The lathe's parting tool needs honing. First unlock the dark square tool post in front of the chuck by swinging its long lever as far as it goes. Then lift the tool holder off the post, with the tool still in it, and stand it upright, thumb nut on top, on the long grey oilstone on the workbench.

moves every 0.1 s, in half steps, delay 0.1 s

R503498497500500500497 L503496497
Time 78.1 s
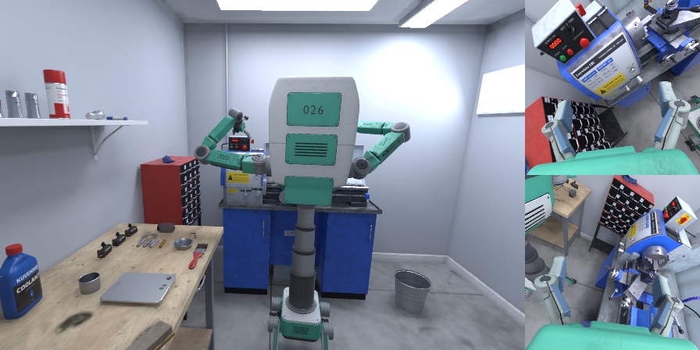C512 R614527713414551506493478597116e714506643 L467521721514568572590521462116e414548651

R497502503499504504500
R489508511498512510492
R478518519496520516500
R472522528497528520486
R466526534498532523500
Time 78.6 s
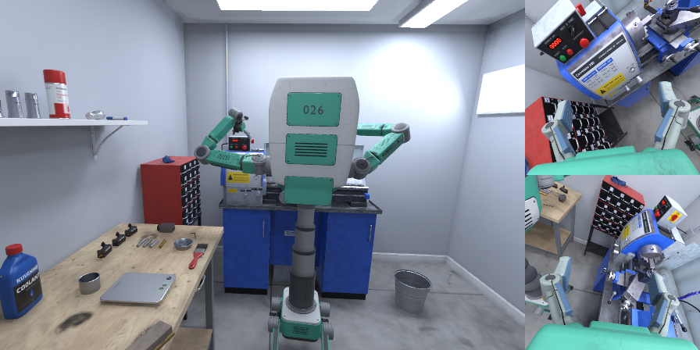C512 R611530717411545513504479598104e714507644 L468521721514568572590521462116e414548651

R465526536499534521495
R465528536499534521500
R465528536499536519494
R465528536500538517500
R464528538501538515494
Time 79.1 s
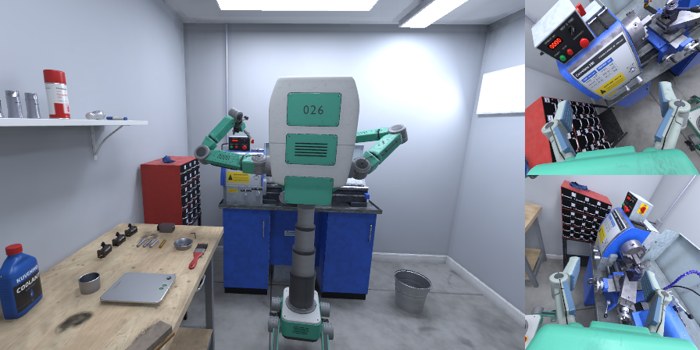C512 R601538727413529539536485592091e713510650 L468521721514568572590521462116e414548651

R462530537499538513500
R462530537498540510495
R464530538498542506500
R465530536497540503494e414454546
R466528534493540502500e401448541
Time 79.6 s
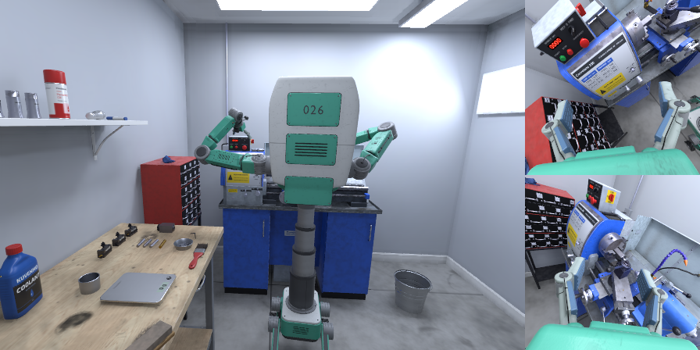C512 R591546737429524567566490574076e702506661 L468521721514568572590521462116e414548651

R466528534490540498495e391450538
R466528534488540498500e385452533
R468528535486538497495e377454526
R468528533484536496500e376458517
R469526531482536495496e374466510
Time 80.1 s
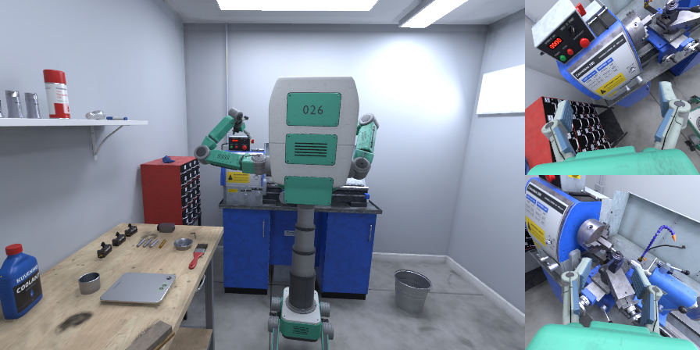C512 R582554747455532583587495549064e675494669 L467521721514568572590521462116e414547652

R470526529481536495500
R472526528480536497495
R472524528477534498500
R472524528477532498500 L503496497
R476520523481528499500
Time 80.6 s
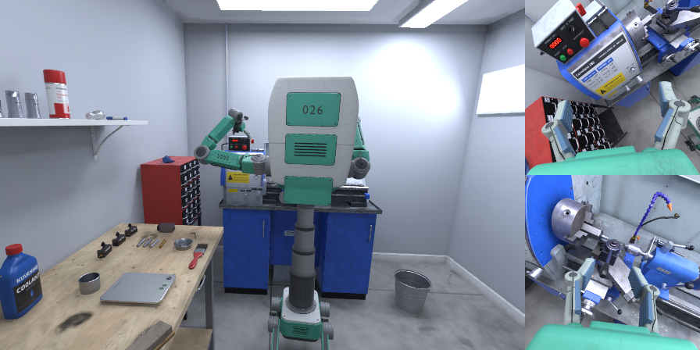C512 R574562756483549585598499521055e646488671 L467521721514568572590521462116e414547652

R484516515485522501500
R491508507489514500500
R499502502496506500497
hold
hold
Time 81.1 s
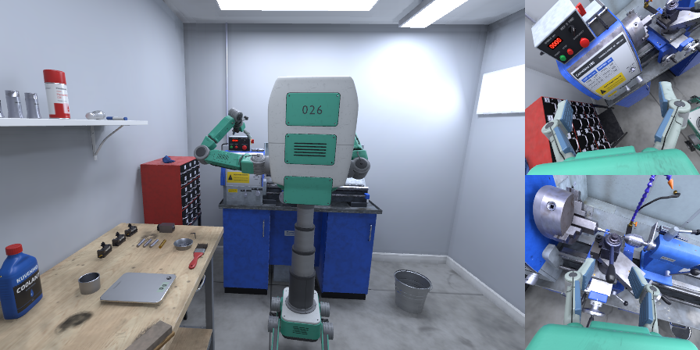C512 R570566759494558582600500507055e634490672 L467521721514568572590521462116e414547652

hold
hold
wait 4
R504496495
R505494493
hold
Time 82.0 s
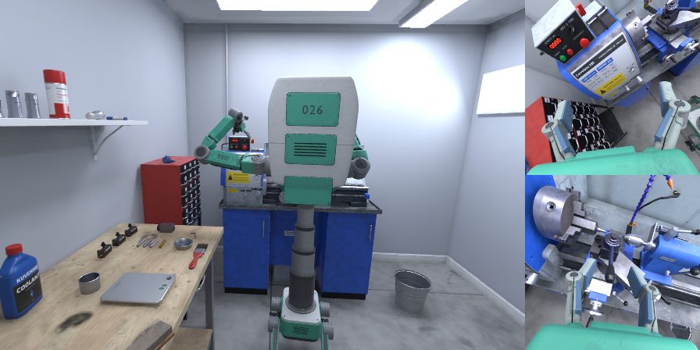C512 R571565759494557582600500507052e634490672 L467521721514568572590521462116e414547652

hold
hold
R503518503500498500496
R503538510500498500491
R503548514500498500500
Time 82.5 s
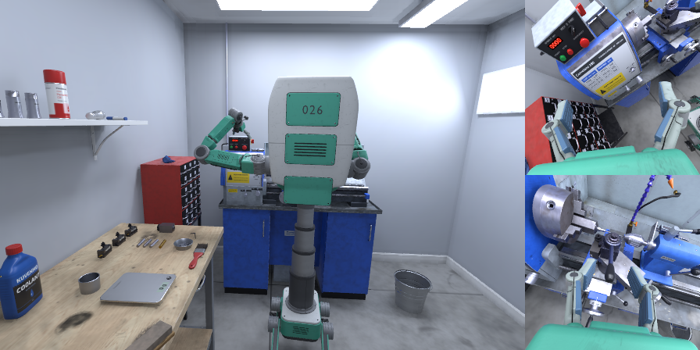C512 R571568759494557582600500508052e634490672 L467521721514568572590521462116e414547652

R503544514500496500488
R501536509
R503526503
hold
R503502497
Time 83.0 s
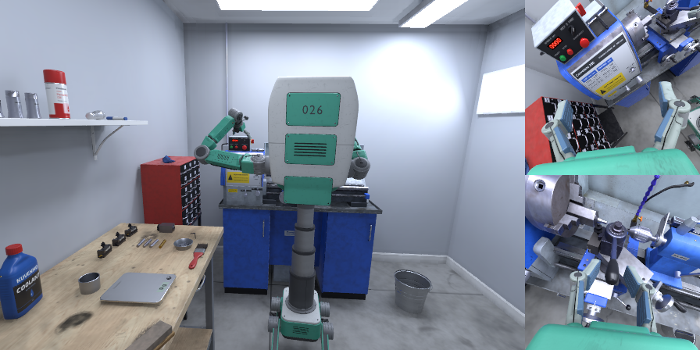C512 R571578763492558581600500510040e633496678 L467521721514568572590521462116e414547652

hold
R501496496500500500460
hold
hold
R503498497
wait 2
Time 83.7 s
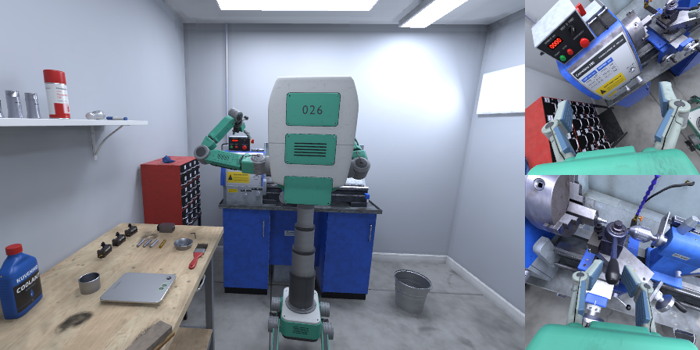C512 R571578763492558581600500510022e633497679 L467521721514568572590521462116e414547652

hold
hold
R513498499500490500500
R522498500500478500500
R535498505500468500500
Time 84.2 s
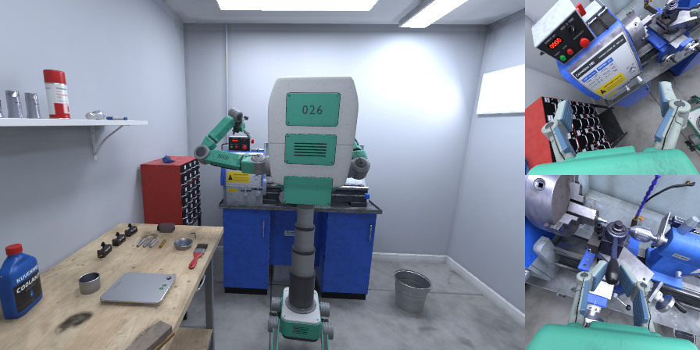C512 R571578763490558581599500512019e634497679 L467521721514568572590521462116e414547652

R548498508500464500500
R560498512500462500500
R571498516501462498500
R575498522503460499500
R577498527502460501500
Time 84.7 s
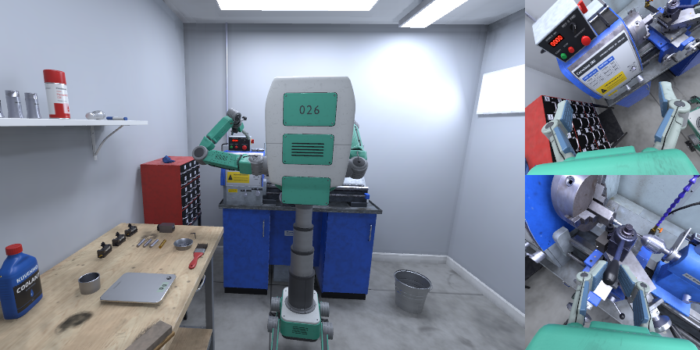C512 R574578764465558574590500543019e653499681 L465522721515568572590520462116e414547653

R575498533500460500500
R571498538501462498500
R548498531500460500500
R535496526502462501500
R531496527501462498500
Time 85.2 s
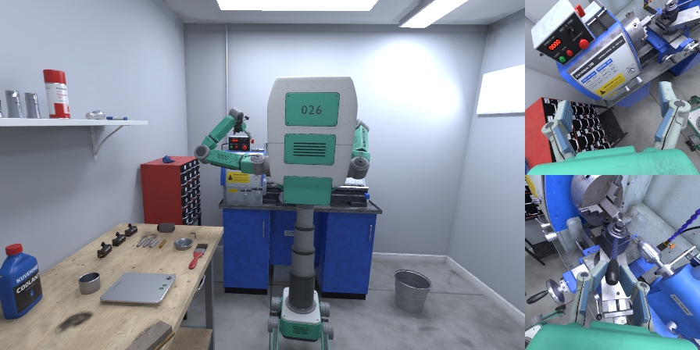C512 R587578771440557556568501573019e666503682 L469521722514568572590521462116e415546654

R528496528501464498500e485534528
R525496529501466498500e486542531
R522496527502470501500e483546532
R519496524502476501500e479540528
R514496518502484501500e481532523
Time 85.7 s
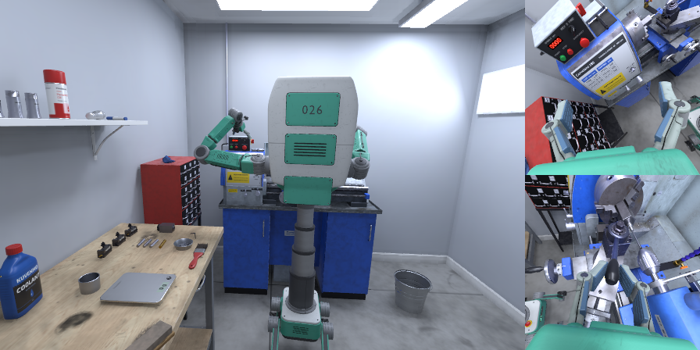C512 R592578778425558532540501592019e665512688 L467521721514568572590521462116e414547652

R512496513503494499500e485522516
hold
hold
hold
R512496509503506499514
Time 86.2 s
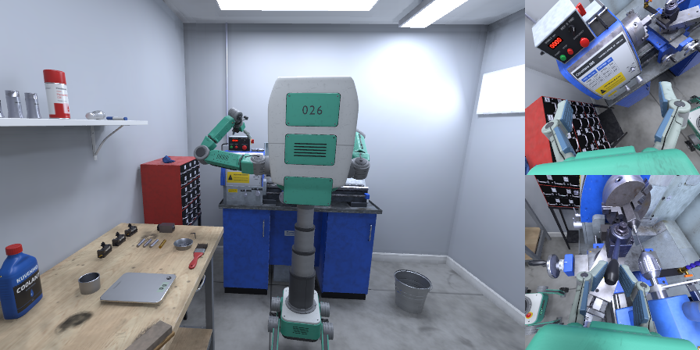C512 R592578779422557526532501595019e663516690 L467521721514568572590521462116e414547652

R511496506503510499525
R508498501503514499500
R507498498502514501535
R506498496
hold
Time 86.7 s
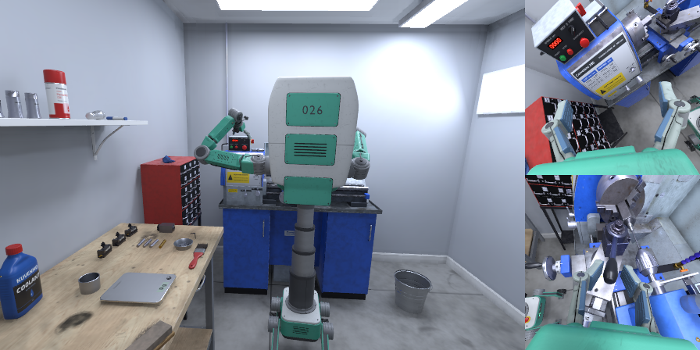C512 R593578779425558532539500592042e664513689 L467521721514568572590521462116e414547652

hold
R500490494
R507470494
R514448490500502500500
R508438486501508503500
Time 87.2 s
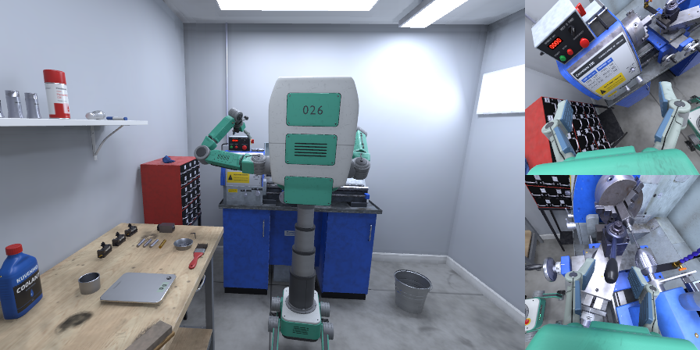C512 R593576778425557533540500592054e665511688 L467521721514568572590521462116e414548652

R494442483504516506500
R475464486507524509500
R463488490510530512497
R455506489510534512500
R455510489511536511500
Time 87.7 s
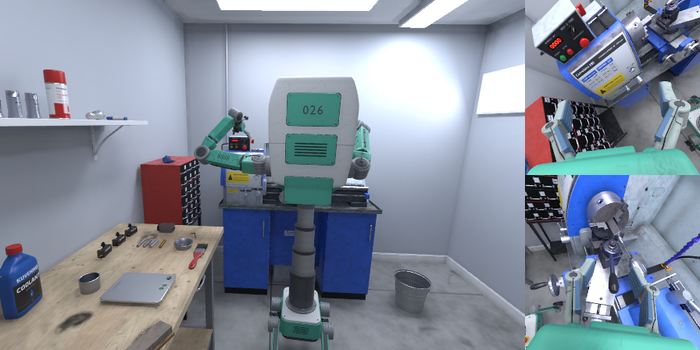C512 R589566776428551547554499584054e667504682 L467521721514568572590521462116e414548652

R454510487509536510500
R454508487510536508500
R451508488509538505500
R450510490507540505500
R450512490505538504500
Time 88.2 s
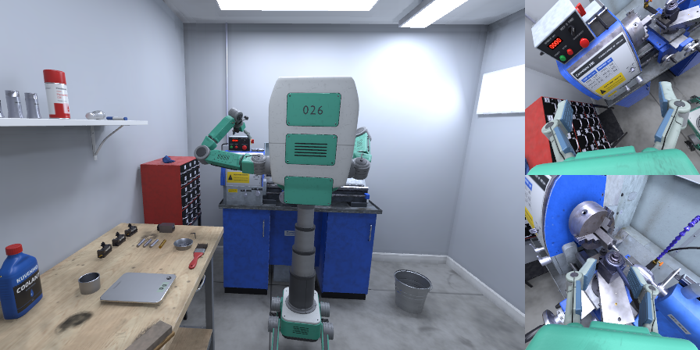C512 R577569773444542572578498562051e672516688 L468521721514568572590521462116e414548652

R454516491504538501500
R458522493502538501500
R462526494500540500500
R468530499496540500500
R470532499494538500497
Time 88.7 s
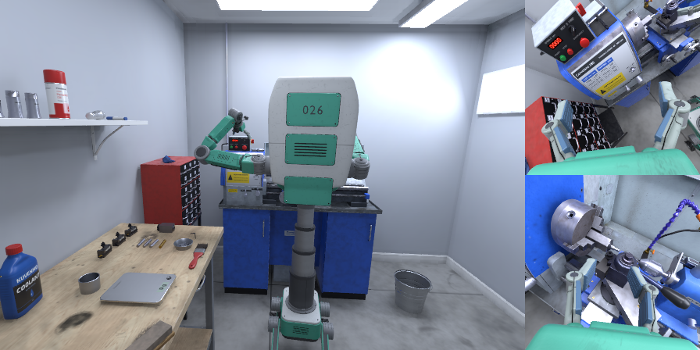C512 R564574772471539587595498532051e654522695 L467521721514568572590521462116e414548652

R476534502492538499500
R478536500491536501500
R485532501493530502500
R491524501496522500500
R498512499497512501500
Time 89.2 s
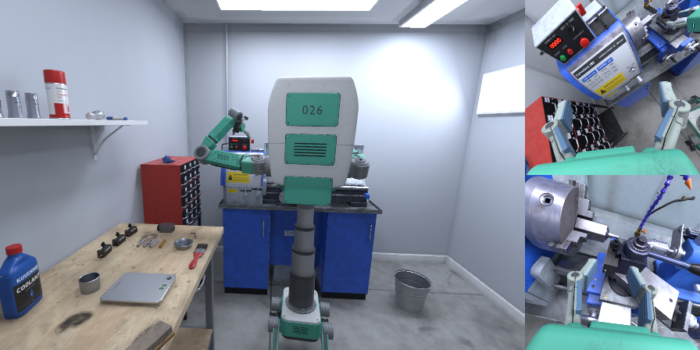C512 R557584773499546589600500501048e634528697 L467521721514568572590521462116e414547652

hold
R505496498500502500500
hold
hold
hold
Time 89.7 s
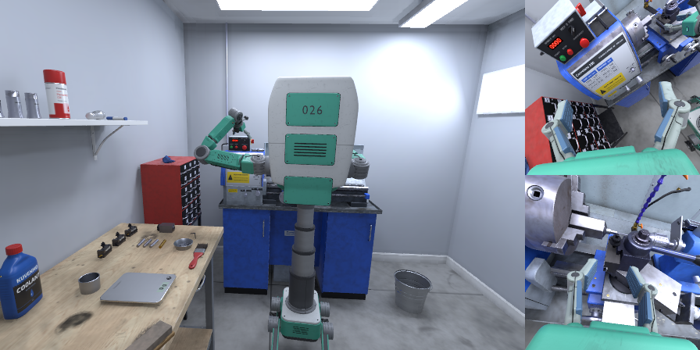C512 R557586773504547588600500495048e630530697 L468521721514568572590521462116e414547652

R503514510500500500497
R505532521500500500495
R506536524
R504522519
R503510510
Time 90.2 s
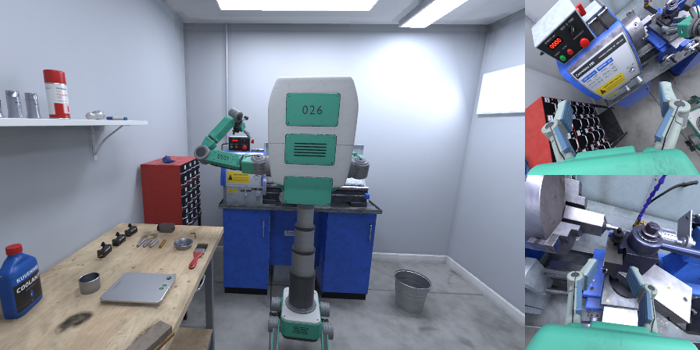C512 R557592778504547588600500495047e629534698 L467521721514568572590521462116e414547652

R503504503
hold
R503498499
hold
R503496499499500502460
R503496499499500502460
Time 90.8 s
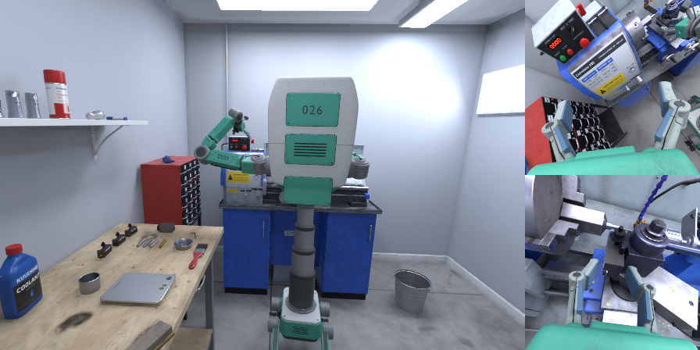C512 R557593779504547588600500495043e628536699 L467521721514568572590521462116e414547652

R503496497500500500460
hold
R501498498500498500466
hold
hold
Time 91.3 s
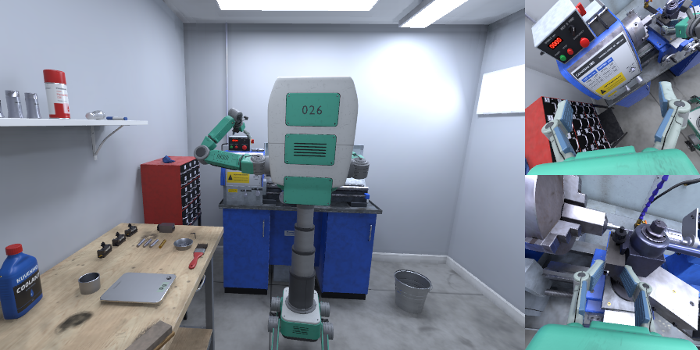C512 R557593779504547588600500496028e628536699 L467521721514568572590521462116e414547652

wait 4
R503492497
R501486496
R501472496
R501460496
R501452496
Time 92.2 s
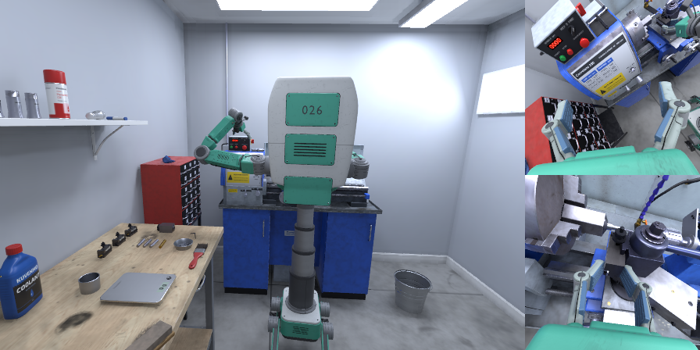C512 R557592779504548587600500496028e629535698 L467521722514568572590521462116e414547652

R503452497
R501446496
R501440496
R502436494
R504436495
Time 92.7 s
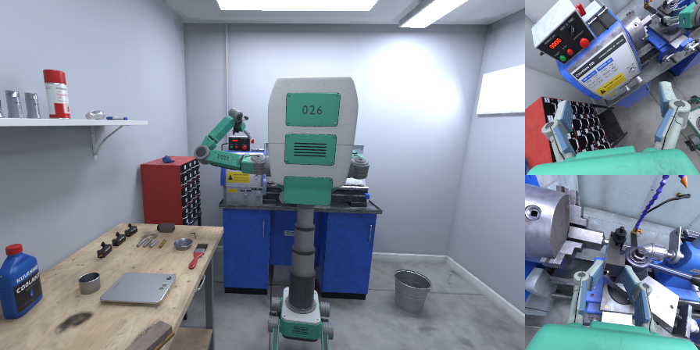C512 R557580779504548588600500496028e630529697 L468521721514568572590521462116e414547652

R503444497
R503456497
R501474496
R501488496504500500500
R501494496
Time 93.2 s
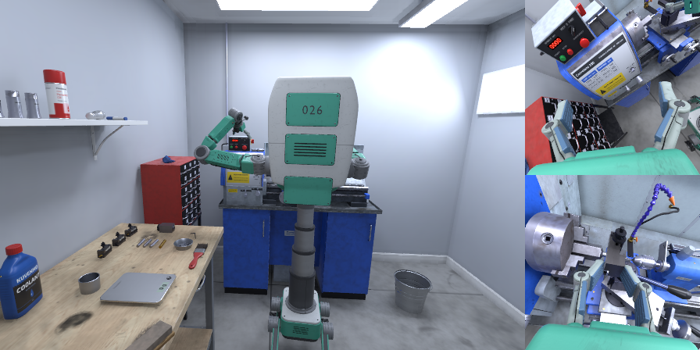C512 R557568779504548588600500496028e631524695 L467521721514568572590521462116e414547652

hold
hold
hold
B498498502
B491491506
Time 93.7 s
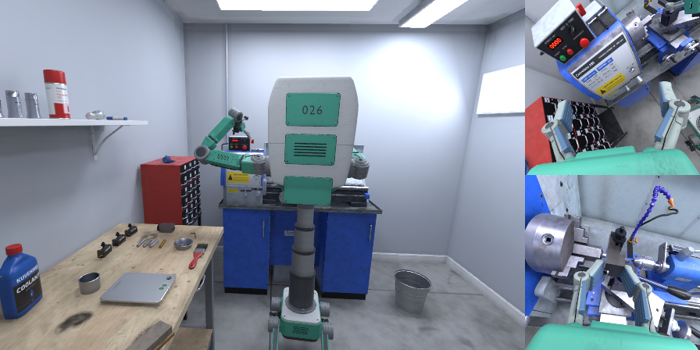C512 R557568779504547588600500496028e631524695 L467521721514568572590521462116e414547652

B482480513
B473470520
B466461526
B461455530
B458451532
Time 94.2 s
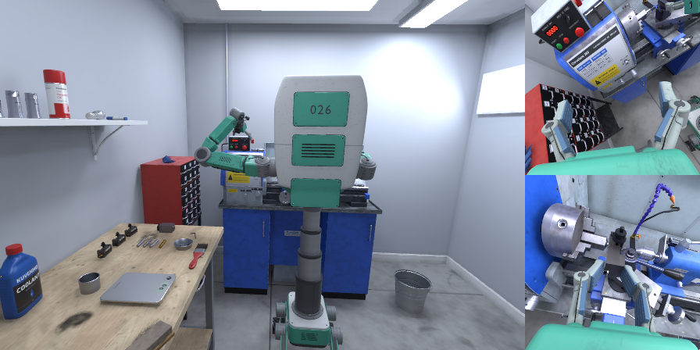C512 R557568764498547588600500502028e638523687 L472522701510568573592521468116e422547634

B457452533
R501498498500500500500 B458454532
B462459529
R490498498 B468465524
B476474518
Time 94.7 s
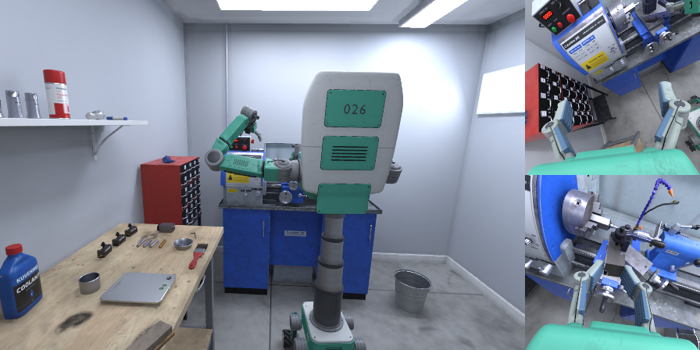C512 R565568738488547587599500513028e651523670 L487521666501568573595522478116e443547593

B485484512
hold
B499501505
B499506510
B498510517
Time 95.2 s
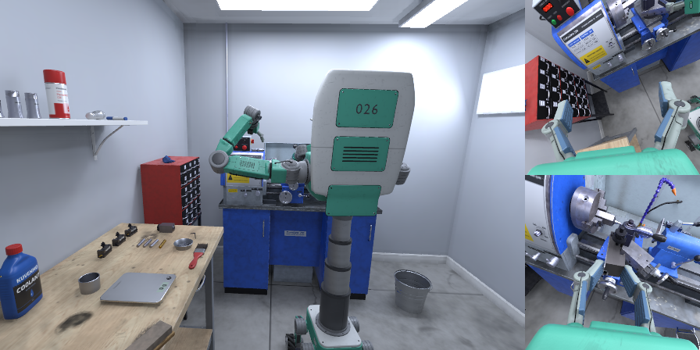C512 R564569732485547587599500517028e652524665 L489521657499568573596521482116e450548578

B497513523
B496516530
B494520537
B493524544
B492527550
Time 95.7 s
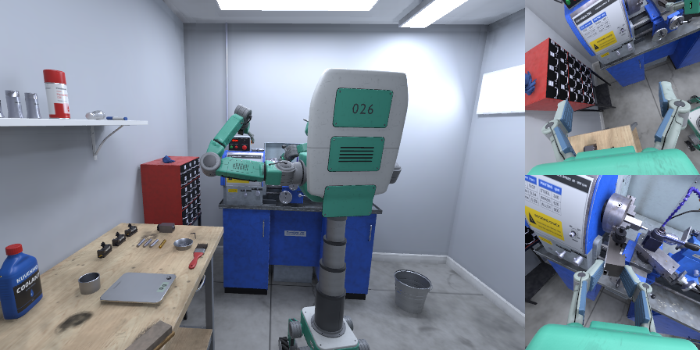C512 R540568723476547585596500527028e637524665 L472521640491568573597521492116e444548560

B491529555
B490533560
B489536566
B488538570
B487539575
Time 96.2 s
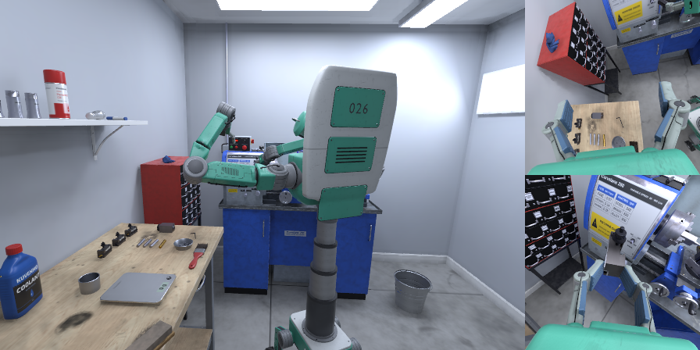C512 R495568697459547578589500546028e604524662 L446521602476568569597521512116e435548520

B486542578
B485543581
B485545584
B485545586
B484547588
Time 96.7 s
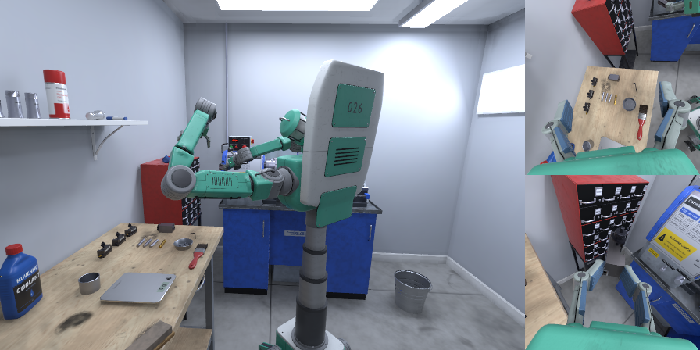C512 R444568648439547563572500570028e560524646 L425521543458568560589521539116e438548462

B483548590
B484548590
B484548590
B484547589
B484547589
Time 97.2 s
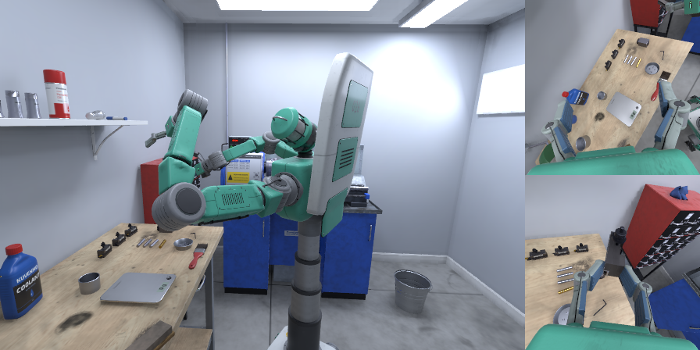C512 R407568578422547541546500589028e518524614 L422522473441568543572521566116e459547401

B484546587
B484545585
B485544582
B486542580
B487540576
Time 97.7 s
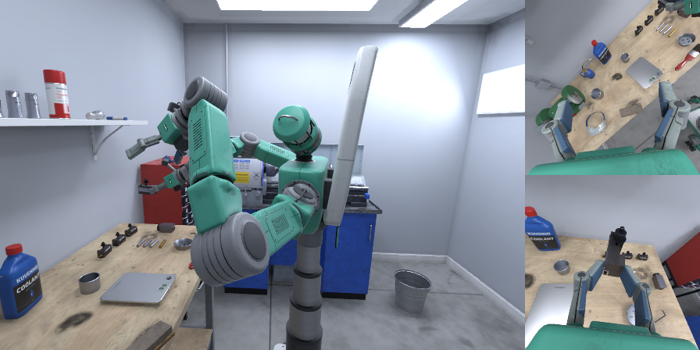C512 R394568505413547515517500598028e489524572 L440521408431568524549521584116e497547351

B487538572
B489536567
B490534563
B491531558
B491528552
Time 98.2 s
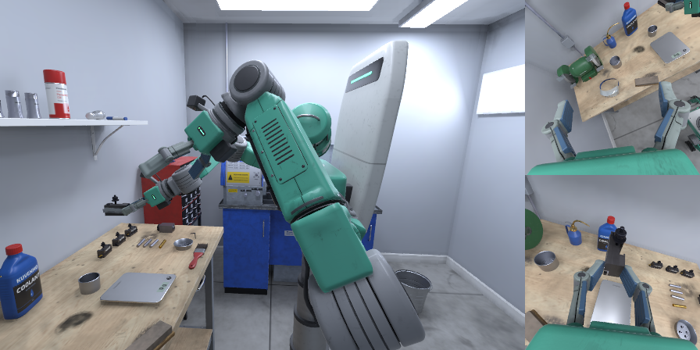C512 R400568445412547494493500600028e476523532 L468521363427568506527521594116e539547320

B492525546
B493522540
B495518534
B496514528
B497511521
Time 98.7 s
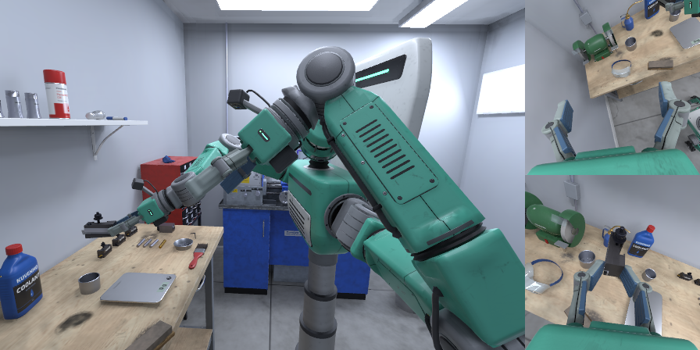C512 R411568409414547481478500598028e473523506 L491521338427568495513521597116e569547306

B498508513
B499504507
hold
hold
R514514509499494502500
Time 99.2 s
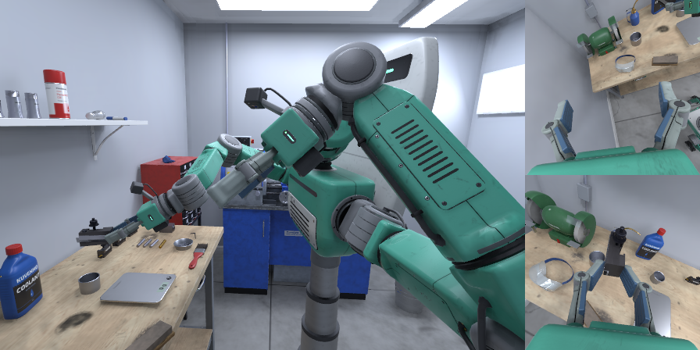C512 R414568402415547477474500597028e472523498 L496521334427568492509521597116e577547303

R524536509499486502500
R536564512499480502500
R541582516500474500500
R545596517500470500500
R543596516500470500500
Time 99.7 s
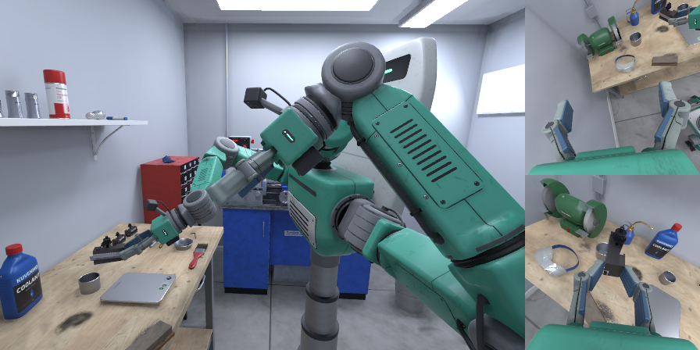C512 R421583405419547464459500591028e469527504 L496521334427568492509521597116e578547303

R540594517500470500500
R537592516500470500500
R534592513500468500500
R530590511500470500500
R525588512499470502500
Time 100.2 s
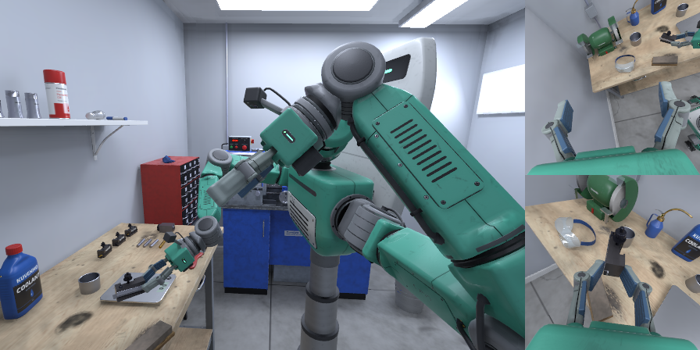C512 R430608408433547443436500577028e462539512 L496521334427568492509521597116e578547303

R524584511497470501500
R518576509498472499500
R514564508500476500500
R509548505499482502500
R509534504499488502500
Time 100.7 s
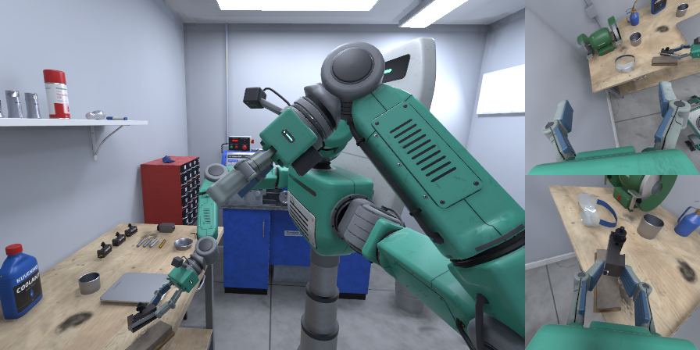C512 R434629409448547429419500559028e458556519 L496521334427568492509521597116e578547303

R505514504497494501500
R503500503
hold
hold
R501496503
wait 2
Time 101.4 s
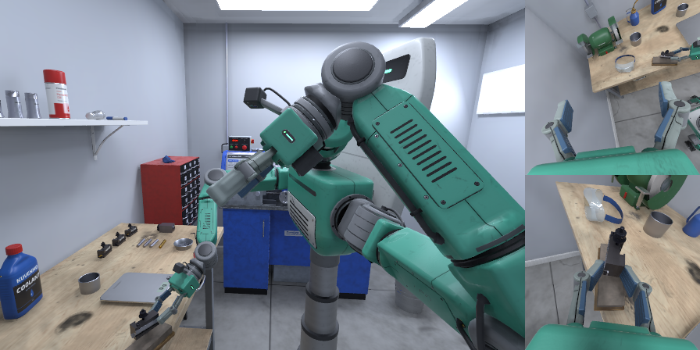C512 R435633409451547426417500556028e458561521 L496521334427568492509521597116e578547303

hold
R503494503
hold
R504494501
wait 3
R499512502
R497528501
R499534502e505524482
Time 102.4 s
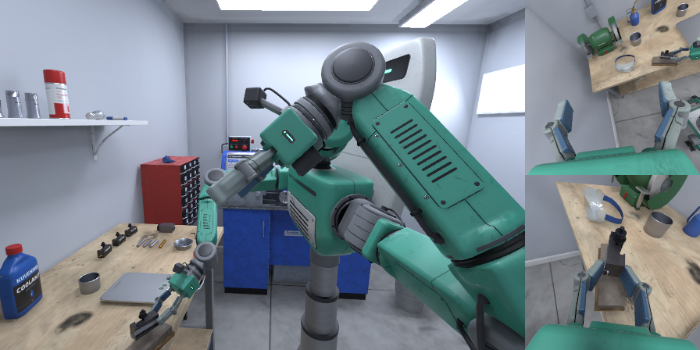C512 R435634409451547427417500556028e458562521 L496521334427568492509521597116e578547303

R499524502e505518482
R501514503500500500500e503518493
R503510503
R503504503
R503502503
